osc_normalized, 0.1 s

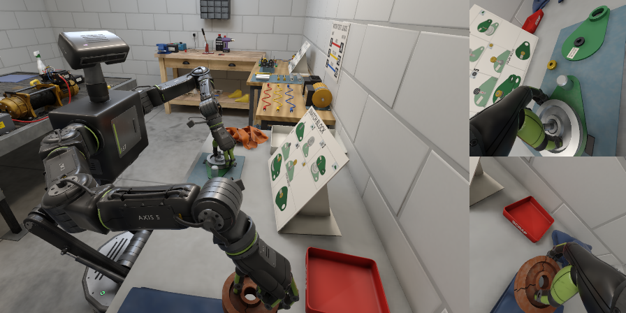R 620 -487 119, -14 -7 -99, 99 0 -14, 62, tips 15 7 125, 24 83 125, 6 84 125, -10 42 56, -22 42 51. L 429 114 40, -4 15 -99, -76 64 13, 66, tips 15 -2 124, 24 -84 125, 6 -83 125, -10 -43 56, -22 -42 51. Base. Camera 608 -769 575, -12 86 -50, 99 15 2

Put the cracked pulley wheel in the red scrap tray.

[0.000, 0.000, 0.000, 0.000, 0.000, 0.000, 0.02, 0.000, 0.000, 0.000, 0.000, 0.000, 0.000, 0.000, 0.000, 0.000, 0.000, 0.000, 0.000, 0.000, 0.000, 0.000, 0.004, -0.006, 0.003, 0.000, 0.000, 0.000, -0.63, 0.001, 0.037, -0.001, 0.001, -0.042, 0.000, 0.000, -0.041, -0.001, 0.001, 0.004, 0.013, 0.000, 0.000, 0.000, 0.000, 0.000, 0.000]
